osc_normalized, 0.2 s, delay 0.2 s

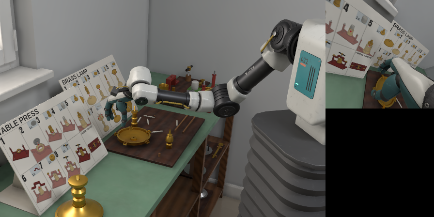R 477 -518 162, 0 0 -100, 51 -86 1, 58, tips 15 10 124, 24 84 125, 6 83 125, -10 40 66, -22 39 60. Base. Camera 717 816 834, -27 -87 -41, -96 28 5

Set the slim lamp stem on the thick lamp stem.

[-0.142, -0.262, -0.033, 0.000, 0.000, 0.000, -0.20, 0.000, 0.000, 0.000, 0.000, 0.000, 0.000, 0.000, 0.000, 0.000, 0.000, 0.000, 0.000, 0.000, 0.000, 0.000, 0.000, 0.000, 0.000]
